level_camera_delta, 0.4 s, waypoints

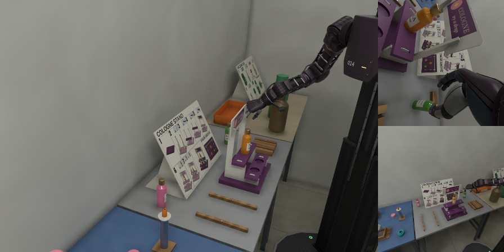R 323 624 1471, -19 89 41, -93 -3 -36, 42, tips 12 12 105, 20 66 106, 6 67 105, -9 34 55, -19 34 49. Base. Camera 816, 2 42 91, 100 -4 0

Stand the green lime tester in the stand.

R423537581503536497500t500500500i500500500m500499501r500500500l500500500 B500500500
